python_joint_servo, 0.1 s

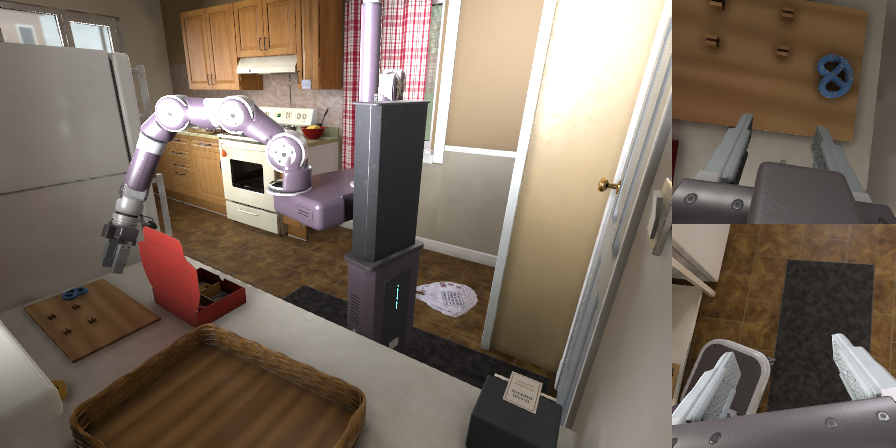R joints 61 10 60 111 90 32 -1, 263 -313 128, 46 26 -85, 50 -87 0, 94. L joints 46 53 24 74 -61 27 108, 342 624 86, -11 45 -89, 99 17 -4, 62. Torso joints 763. Base. Camera -769 758 566, 69 -63 -36, -67 -74 1
right.servo_j([1.063, 0.169, 1.054, 1.932, 1.570, 0.559, -0.016])
right.gripper.move(0.094)
left.servo_j([0.810, 0.922, 0.420, 1.287, -1.069, 0.465, 1.882])
left.gripper.move(0.062)
torso.move(0.763)
base.move(0.000, 0.000, 0.000)

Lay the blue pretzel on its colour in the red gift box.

right.servo_j([1.062, 0.170, 1.053, 1.931, 1.571, 0.559, -0.015])
left.servo_j([0.853, 1.102, 0.241, 1.137, -0.890, 0.503, 1.605])
